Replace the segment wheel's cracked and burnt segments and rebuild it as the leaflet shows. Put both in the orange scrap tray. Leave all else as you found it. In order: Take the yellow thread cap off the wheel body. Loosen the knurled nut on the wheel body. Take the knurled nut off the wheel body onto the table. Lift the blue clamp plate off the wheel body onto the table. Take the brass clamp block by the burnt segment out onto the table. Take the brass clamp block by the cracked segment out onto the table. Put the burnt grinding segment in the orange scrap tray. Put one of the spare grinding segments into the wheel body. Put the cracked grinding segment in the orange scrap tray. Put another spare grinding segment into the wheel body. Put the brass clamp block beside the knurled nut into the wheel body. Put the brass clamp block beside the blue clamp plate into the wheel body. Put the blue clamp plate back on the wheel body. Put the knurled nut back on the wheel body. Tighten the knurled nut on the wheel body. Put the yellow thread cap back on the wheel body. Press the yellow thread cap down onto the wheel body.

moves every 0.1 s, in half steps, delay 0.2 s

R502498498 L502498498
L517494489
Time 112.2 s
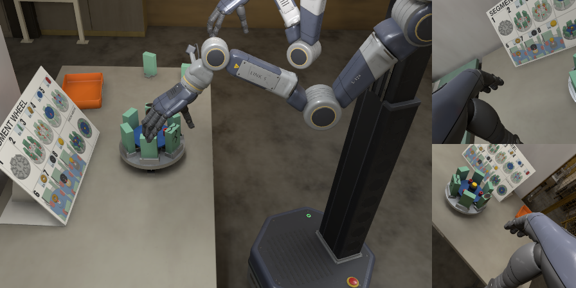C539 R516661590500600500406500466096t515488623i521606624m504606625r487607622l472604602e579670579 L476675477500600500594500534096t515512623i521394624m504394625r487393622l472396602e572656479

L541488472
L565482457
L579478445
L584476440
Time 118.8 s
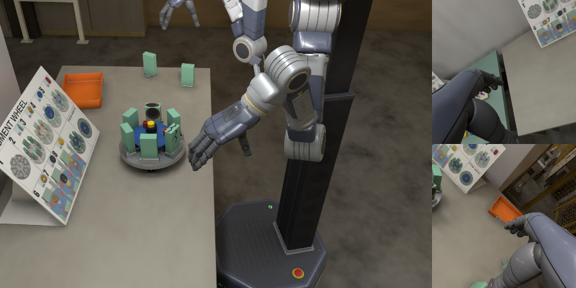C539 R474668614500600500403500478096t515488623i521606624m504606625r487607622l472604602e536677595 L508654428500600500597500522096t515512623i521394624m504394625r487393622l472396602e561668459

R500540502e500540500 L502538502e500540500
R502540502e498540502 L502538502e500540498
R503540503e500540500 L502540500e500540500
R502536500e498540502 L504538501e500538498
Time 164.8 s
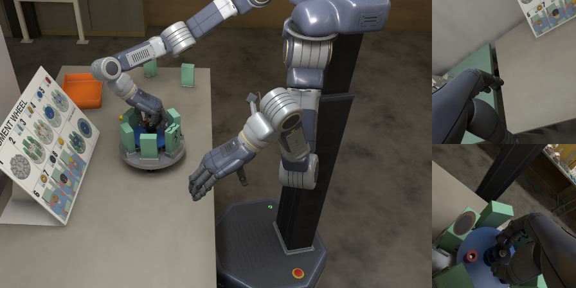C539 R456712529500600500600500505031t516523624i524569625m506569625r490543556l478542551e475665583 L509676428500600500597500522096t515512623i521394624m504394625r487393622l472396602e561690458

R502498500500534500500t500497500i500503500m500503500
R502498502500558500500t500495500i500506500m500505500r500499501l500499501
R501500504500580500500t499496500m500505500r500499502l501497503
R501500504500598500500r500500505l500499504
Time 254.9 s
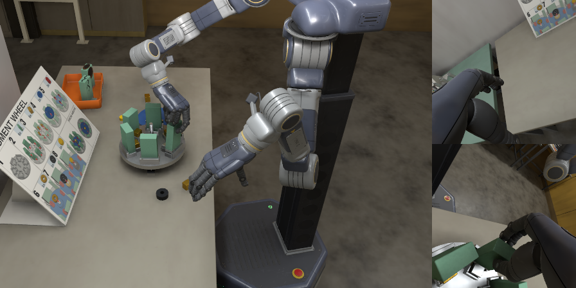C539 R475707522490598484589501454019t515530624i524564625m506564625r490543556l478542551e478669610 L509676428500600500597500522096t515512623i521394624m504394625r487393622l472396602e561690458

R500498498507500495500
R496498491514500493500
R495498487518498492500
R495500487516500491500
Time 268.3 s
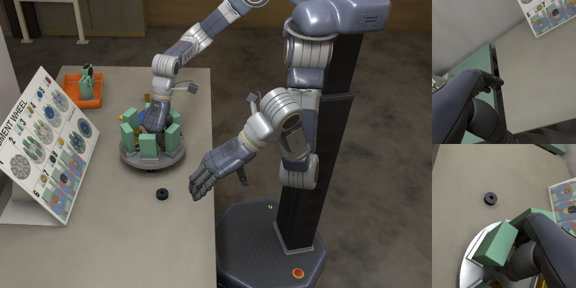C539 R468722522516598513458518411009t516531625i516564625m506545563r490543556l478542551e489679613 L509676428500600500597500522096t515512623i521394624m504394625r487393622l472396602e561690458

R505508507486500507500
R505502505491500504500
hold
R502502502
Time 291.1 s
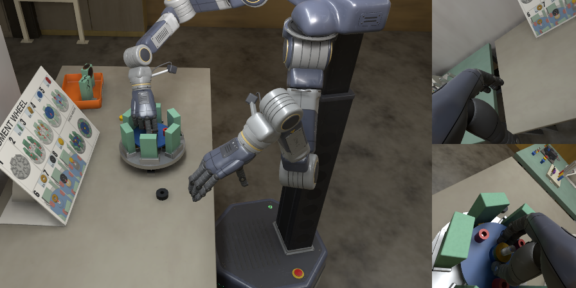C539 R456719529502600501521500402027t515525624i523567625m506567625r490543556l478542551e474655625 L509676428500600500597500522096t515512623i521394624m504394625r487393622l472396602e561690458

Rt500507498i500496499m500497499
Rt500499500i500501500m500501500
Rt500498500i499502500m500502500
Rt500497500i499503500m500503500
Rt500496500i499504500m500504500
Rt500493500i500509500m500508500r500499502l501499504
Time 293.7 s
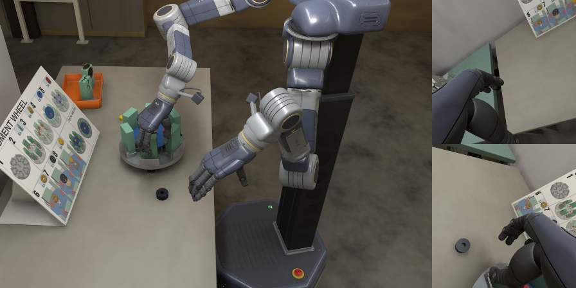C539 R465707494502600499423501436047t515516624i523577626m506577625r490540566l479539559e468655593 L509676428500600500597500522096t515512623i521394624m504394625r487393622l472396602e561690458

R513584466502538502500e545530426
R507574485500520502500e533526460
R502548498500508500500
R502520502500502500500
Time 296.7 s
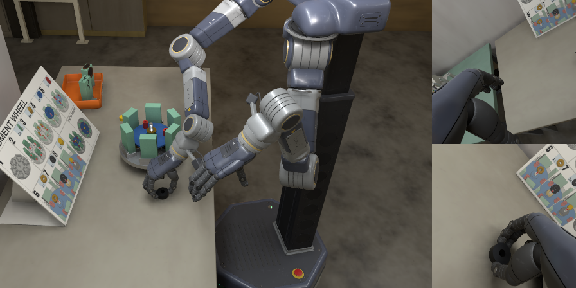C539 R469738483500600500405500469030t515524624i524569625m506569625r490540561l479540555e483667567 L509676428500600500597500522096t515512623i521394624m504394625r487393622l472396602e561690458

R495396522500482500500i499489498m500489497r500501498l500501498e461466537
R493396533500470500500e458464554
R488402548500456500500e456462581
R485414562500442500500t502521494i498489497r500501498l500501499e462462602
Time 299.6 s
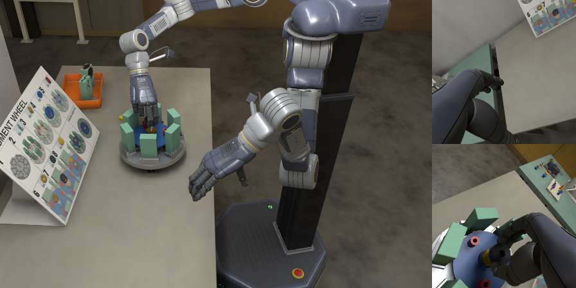C539 R456706529500600499531499405030t516524624i524568626m506569626r490543556l478542551e474654624 L509676428500600500597500522096t515512623i521394624m504394625r487393622l472396602e561690458

hold
hold
R502508500
R502516500
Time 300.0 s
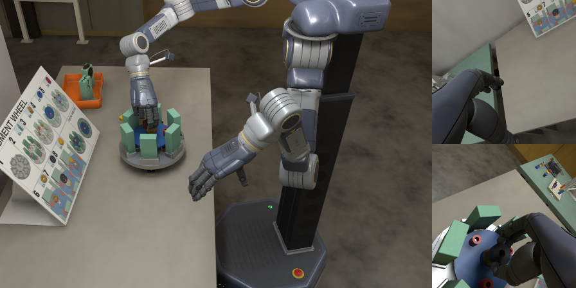C539 R456708529500600499531499405030t516524624i524568626m506569626r490543556l478542551e474654624 L509676428500600500597500522096t515512623i521394624m504394625r487393622l472396602e561690458

R502514500
R502508502
hold
hold
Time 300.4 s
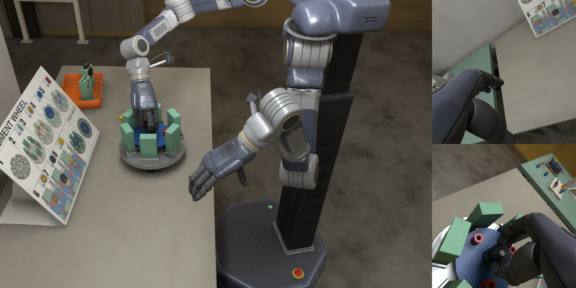C539 R456711529500600499531499405030t516524624i524568626m506569626r490543556l478542551e475655624 L509676428500600500597500522096t515512623i521394624m504394625r487393622l472396602e561690458

R502500500502508500500
R502498500502518500500
R502498502500536500500
R502500502500556500500
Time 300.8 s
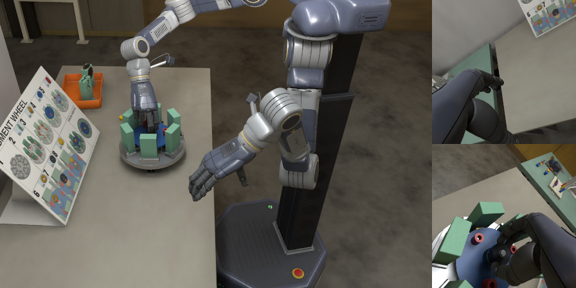C539 R456711529500600500529500404030t516524624i524568625m506569625r490543556l478542551e475656624 L509676428500600500597500522096t515512623i521394624m504394625r487393622l472396602e561690458

R502500502500570500500e524522522
R502500502500578500500
R502500502500582500500e527542500
R502500502500584500500
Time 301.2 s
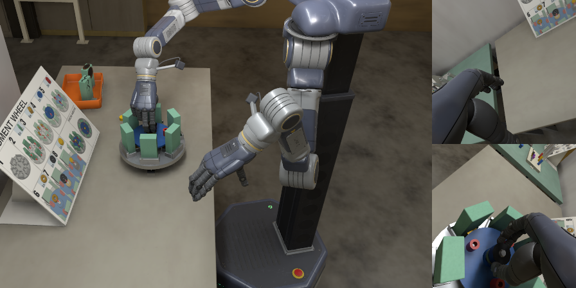C539 R456712529500600500490500400030t515524624i524568625m506569625r490543556l478542551e479658629 L509676428500600500597500522096t515512623i521394624m504394625r487393622l472396602e561690458

R502500502500586500500
R502500502502590500500
R502498502502592500500e509548428
R502498502502594500500
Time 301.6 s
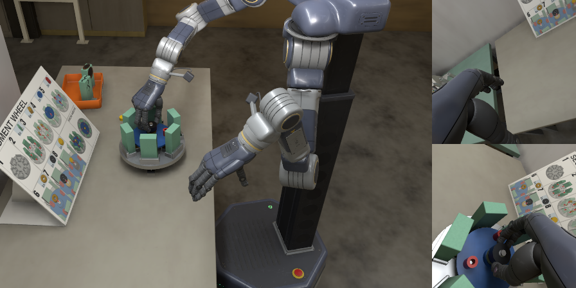C539 R456712529500600499433500426030t515524624i524568625m506569626r490543556l478542551e485669627 L509676428500600500597500522096t515512623i521394624m504394625r487393622l472396602e561690458

R502500502500594500500e497526409
R503500505500594500500
R503498505502592498500e494508403
R503500503502592498500e490496406
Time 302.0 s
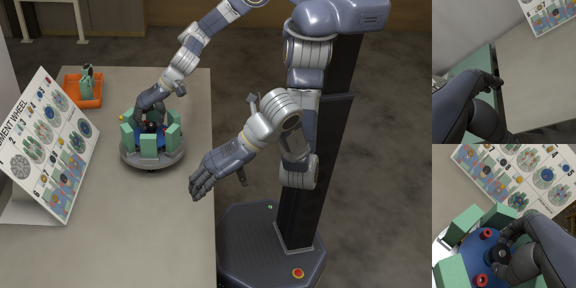C539 R456711529500600499401500488030t515524624i524568625m506569626r490543556l478542551e487678610 L509676428500600500597500522096t515512623i521394624m504394625r487393622l472396602e561690458

R503498503502572500500e486486432
R503498503500534500500
hold
hold
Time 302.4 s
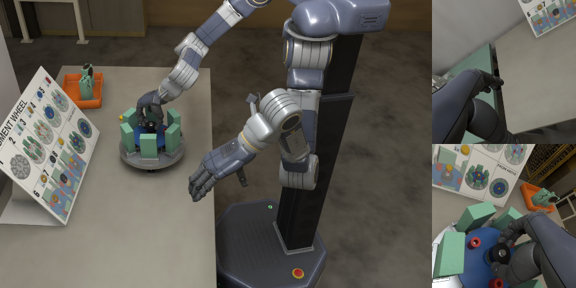C539 R456711529499600500414500550030t516524624i524569626m506569626r490543556l478542551e485678591 L508676428500600500597500522096t515512623i521394624m504394625r487393622l472396602e561690458

hold
R503500503500496498500t501511498i499494499m500494498
R503500503500494498500t499500500i500499500m500499500
R503500503500492500500t500499500i500501500m500502500
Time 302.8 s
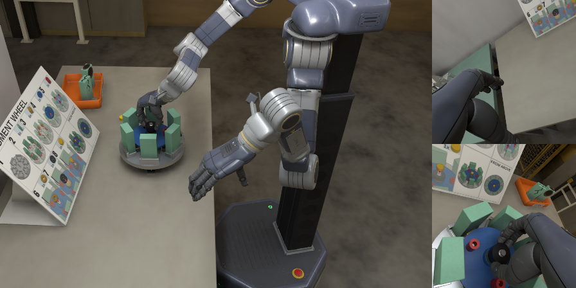C539 R456711529500600499416500554030t516524624i524568626m506569626r490543556l478542551e485678590 L509676428500600500597500522096t515512623i521394624m504394625r487393622l472396602e561690458

R503500503500488500500t499498500i500503500m500503500
R503500503500468500500t500497500i500504500m500504500
R502500502500444500500t499494500i500506500m500506500r500499502l500499501e495496554
R500498502500420500500t499496500r500496503l500498504
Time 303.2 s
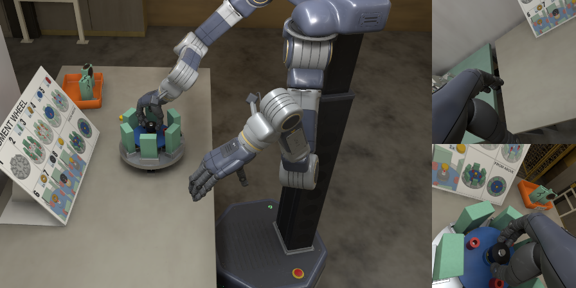C539 R456711529500600500412500548034t516522624i524571626m506571626r490543556l478542551e485678592 L509676428500600500597500522096t515512623i521394624m504394625r487393622l472396602e561690458

R500498502498404500500r500499505l500499503e499484598
R502498502498398500500i499500500r500499503l501499506
R502498502500396500500r499501505e499462598
R502498502500396500500m500499500l501499504
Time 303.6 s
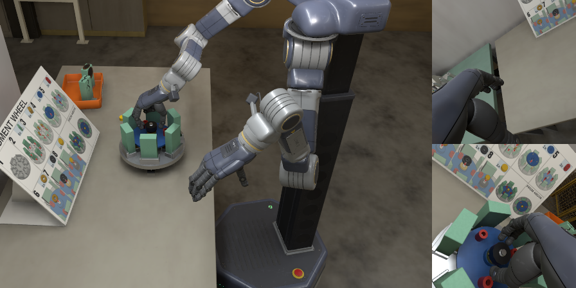C539 R456712529500600500400500493045t515517624i524577626m506577626r490540559l478540554e484676608 L509676428500600500597500522096t515512623i521394624m504394625r487393622l472396602e561690458

R502498502498398500500r500501503e483432572
R500498502498408500500r500500502
R500498502498418500500
R500498502498424498500r500499501
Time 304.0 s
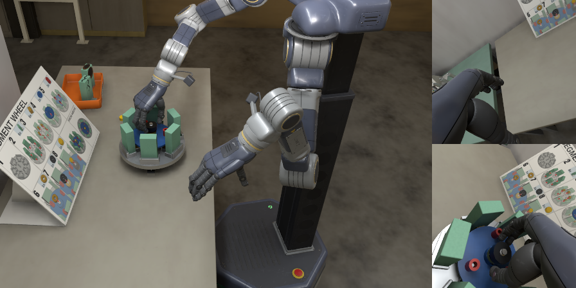C539 R457712529500600501435501424044t515517624i523576626m506576626r490541564l479539559e482665627 L509676428500600500597500522096t515512623i521394624m504394625r487393622l472396602e561690458

R498496502498426498500r500499501
R498496500498424500500
R500496498498418500500
R500498498498410500500
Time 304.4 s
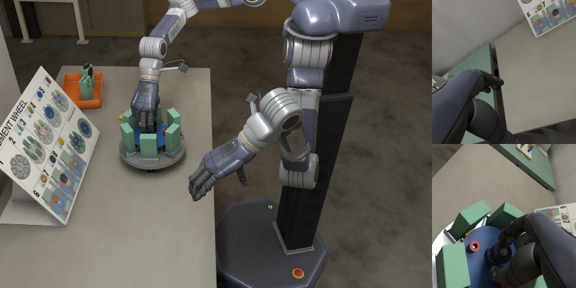C539 R456712530500600502490502400044t515517624i523576626m506576626r490540566l479539560e476653629 L509676428500600500597500522096t515512623i521394624m504394625r487393622l472396602e561690459

R502498500498404500500
R502500500500400500500e466484413
R502500500500398500500
R502498500500396500500e474472392
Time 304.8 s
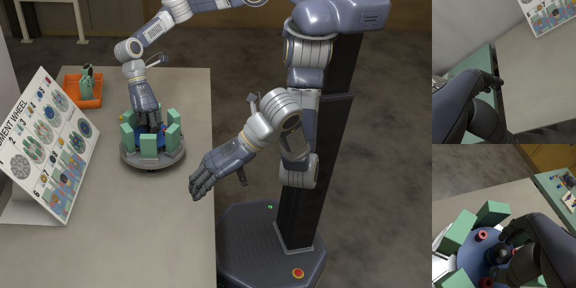C539 R456712529500600501555500416044t515517624i523576626m506576626r490540566l479539560e471653618 L509676428500600500597500522096t515512623i521394624m504394625r487393622l472396602e561690459

R502498500500396500500
R502498502500396502500e491468392
R502498502500396502500
R502498502502398502500
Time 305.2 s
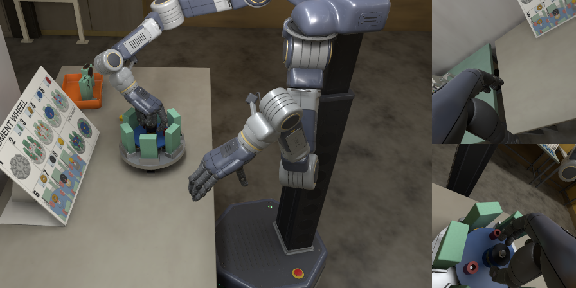C539 R456712529500600500598500480044t515517624i523576626m506576626r490540566l479539560e466648595 L508676428500600500597500522096t515512623i521394624m504394625r487393622l472396602e561690458

R502500502502418502500e508478434
R499500504502458502500
R499500504
hold
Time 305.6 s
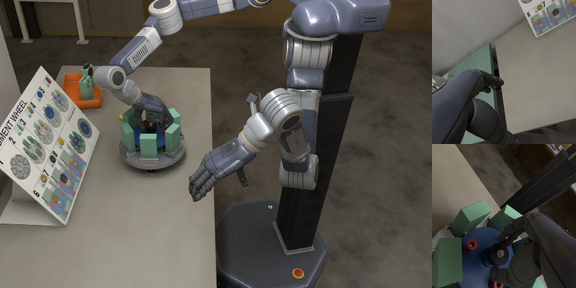C539 R457712529500600500586500551044t515517624i523576626m506576626r490540566l479539560e467642578 L509676428500600500597500522096t515512623i521394624m504394625r487393622l472396602e561690458

R502500502500500500500
hold
R502498502
Rt500505500i500494500m500494500
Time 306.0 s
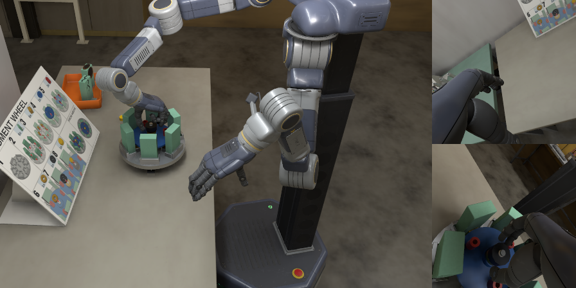C539 R456712529500600500583500555044t515517624i523576626m506576626r490540566l479539560e467642576 L509676428500600500597500522096t515512623i521394624m504394625r487393622l472396602e561690458

hold
R502500502500502500500t500505500i500493500m500494500
R502500502500506500500t500504500i500493500m500494500
R502500502500508500500t500499500i500498500m500497500
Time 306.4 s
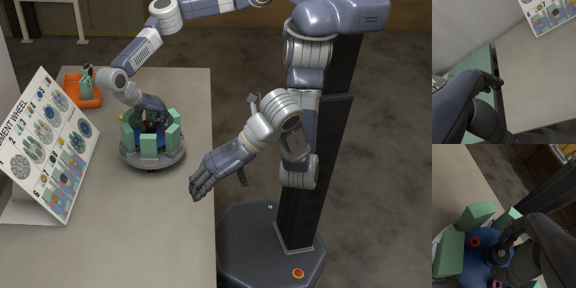C539 R456712529500600500583500555036t515520624i523572626m506571626r490540566l479539560e467642576 L509676428500600500597500522096t515512623i521394624m504394625r487393622l472396602e561690458

R502500502500512502500t500507498i500495498m500496498r500500499l500500499
R502500502500524502500t501516496i499492497m500493496r500500497l500500498
R502500502500544500500t502523494i499489497m500490496l501500497
R502498502498566500500t503521495r500500497e493514550
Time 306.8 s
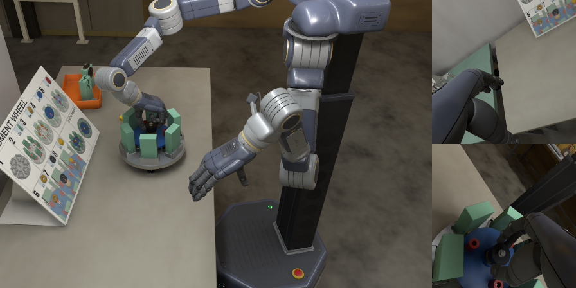C539 R456712529500600501587500550033t515521624i524569626m506569626r490540566l479539559e467642577 L509676428500600500597500522096t515512623i521394624m504394625r487393622l472396602e561690458

R502498502498586500500i498489497r500500497l501501497
R502498502500598500500m499490497e501524592
R502498502500602500500r500500497l500500498
R502498502500602500500t504521494l500500498e517528604
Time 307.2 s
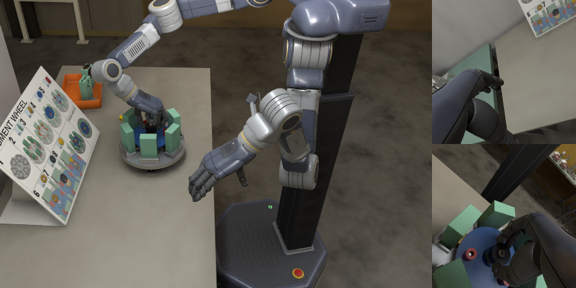C539 R456712529500600500600500503030t514523624i524568625m507568625r490540562l479539556e466646589 L508676428500600500597500522096t515512623i521394624m504394625r487393622l472396602e561690458

R502498502498604500500r500501497l500500498
R501498504498604500500e532520601
R501498504500602502500r500501498l500501498
R503498503500598502500
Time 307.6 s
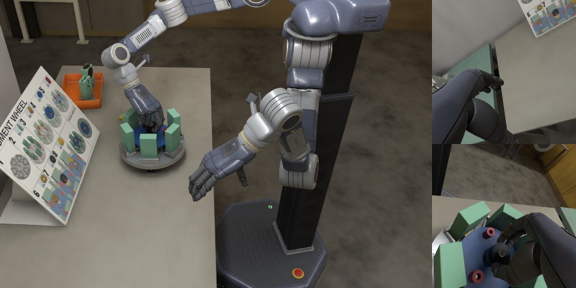C539 R456712529500600501573501431030t515523624i524568625m506568625r490540559l479540553e469652611 L509676428500600500597500522096t515512623i521394624m504394625r487393622l472396602e561690458

R503498503500590500500
R503500503500582500500t503520495i498488497r499501499l500501499e532530533
R503500503500580500500e542558515
R503498503500582500500
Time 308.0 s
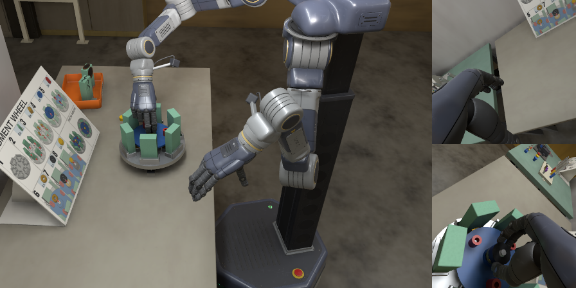C539 R456712529501600501506501400030t515524624i524569625m506568625r490541557l478541551e476654628 L509676428500600500597500522096t515512623i521394624m504394625r487393622l472396602e561690458

R503498503502586502500m500489496r500502499
R504498501502594502500
R504498501502602500500
R504498501502604500500
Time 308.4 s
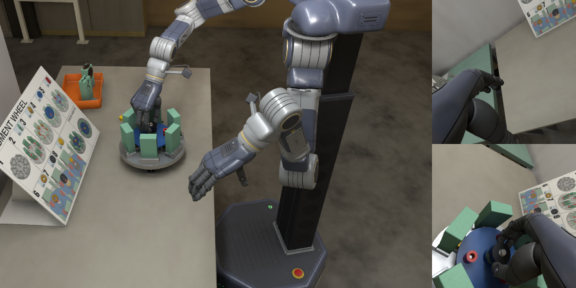C539 R456712529501600500446500416030t515524624i523569626m506568626r490542556l478541551e484666629 L508676428500600500597500522096t515512623i521394624m504394625r487393622l472396602e561690458

R504498501504602501500e500538404
R503498503504602501500
R503498503503604503500e490510394
R504498501504604501500
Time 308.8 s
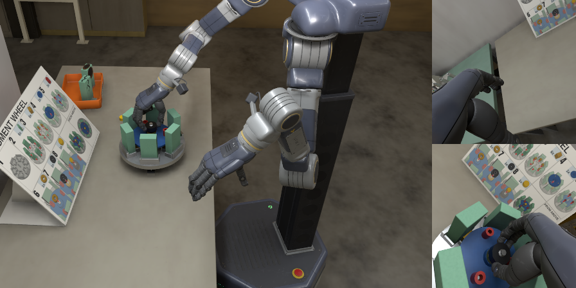C539 R456712529502600499402501478030t515524624i523569625m506568626r490543555l478541551e488678612 L509676428500600500597500522096t515512623i521394624m504394625r487393622l472396602e561690458

R504496501502582500500e489490416
R504496501502542500500
hold
hold
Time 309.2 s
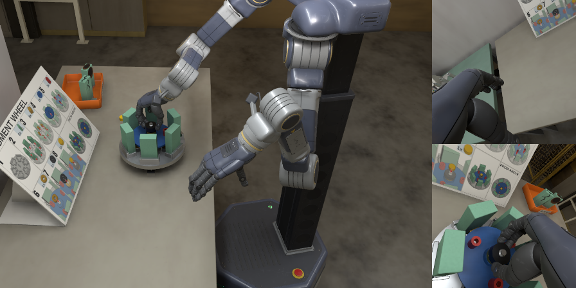C539 R456712529500600498413501549030t515524624i523569625m506568625r490543555l478541551e486679592 L509676428500600500597500522096t515512623i521394624m504394625r487393622l472396602e561690458

hold
R504498501502496500500t502511497i499493498m500494498
Rt500501500i500499500m500499500
R503498503500494500500t500499500i500501500m500501500
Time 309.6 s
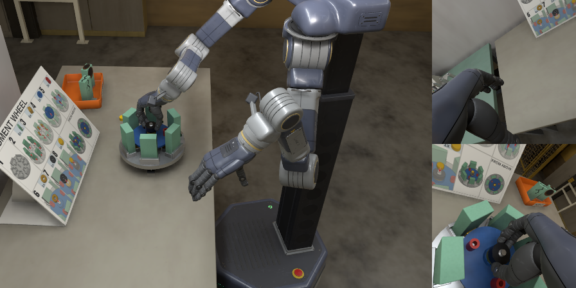C539 R456712529500600499416501554030t515524624i523569625m506568625r490543555l478541551e486679590 L509676428500600500597500522096t515512623i521394624m504394625r487393622l472396602e561690458

R503498503500488500500t500497500i500502500m500502500
R502500500500466500500t500497500i500503500m500503500
R502500500500442500500t500494500i500506500m500507500r500499502l500499501e496498554
R502498502500420500500t500496500m501506499r500498504l500499504
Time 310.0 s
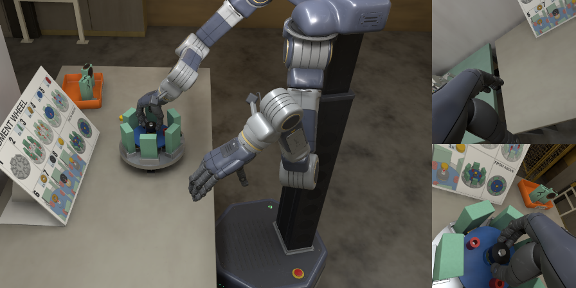C539 R456712529500600499413500549034t515522624i524571626m506570626r490543555l478541551e486679592 L509676428500600500597500522096t515512623i521394624m504394625r487393622l472396602e561690458

R501498504500404500500t500498500m501504499r500496505l501498506e502488597
R501500504500398500500i500500499m500501500r500498506
R502498502500398500500m500499500r500500503e499466598
R502498502498398500500m500499500r500500502l500500502
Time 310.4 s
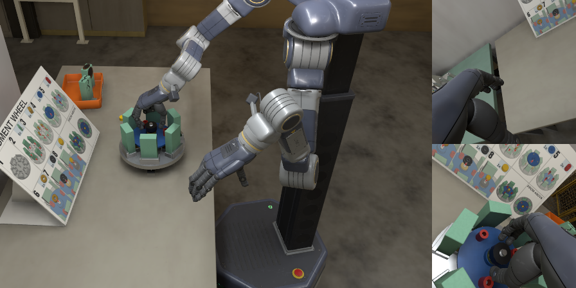C539 R456712529501600500400501492045t515517624i524577626m506577625r490541559l478540554e486678608 L509676428500600500597500522096t515512623i521394624m504394625r487393622l472396602e561690458

R502500502498398500500r500500502e480436573
R502500502498406500500l500500502
R500498502498416500500r500500502
R498498502498422498500r500500502l501500501
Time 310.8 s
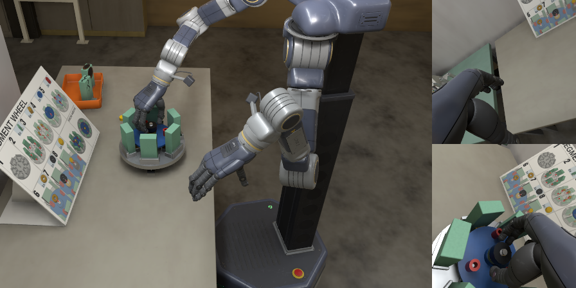C539 R457712529500600501435501424044t515517624i524576625m506576625r490540563l478539558e484668627 L509676428500600500597500522096t515512623i521394624m504394625r487393622l472396602e561690458

R498496502500422498500
R498496502500420500500
R500496500498416500500
R502498498498410500500
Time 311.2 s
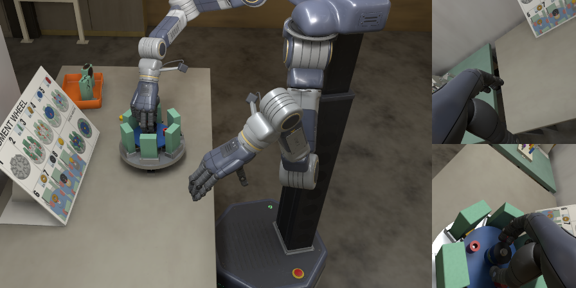C539 R456712529500600502492502400044t515517624i524576625m506576625r490540566l479539559e477656629 L509676428500600500597500522096t515512623i521394624m504394625r487393622l472396602e561690458

R502498498498404500500
R502498500500398500500e462478408
R502500500500396500500
R502500500500396500500e474468390
